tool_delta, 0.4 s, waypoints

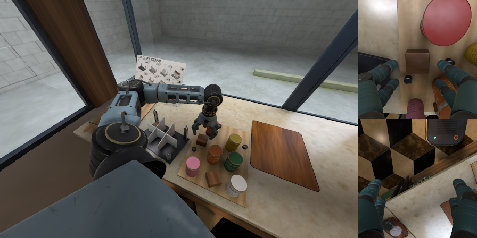R 426 236 -184, 0 100 0, -57 0 82, 112, tips 19 -66 131, 19 66 131, -19 66 131, -19 -66 131. L 127 477 378, 0 100 0, 93 0 -37, 64, tips 19 40 131, 19 -40 131, -19 -40 131, -19 40 131. Base. Head 55 45. Camera 570, 0 71 71, 100 0 0

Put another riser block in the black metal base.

R500500500500500500500 L501499551499501500501t500500500i500500500m500501500r500500500
